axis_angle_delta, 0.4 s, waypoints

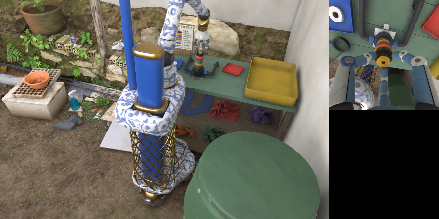R 446 -128 196, 0 -1 -100, -32 -95 1, 42, tips 0 -29 146, 25 15 146, -25 14 146. Base. Camera -1115 -417 1041, 70 25 -66, 33 -94 0

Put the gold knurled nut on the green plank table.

position: 0.0 0.1 0.0; rotation: -0.01 0.00 -1.00 52.3; gripper: 4.2; thumb: 0.0 0.0 0.0; index: -0.1 -0.1 0.0; middle: 0.0 -0.1 0.0
base: 0.0 0.0 0.0
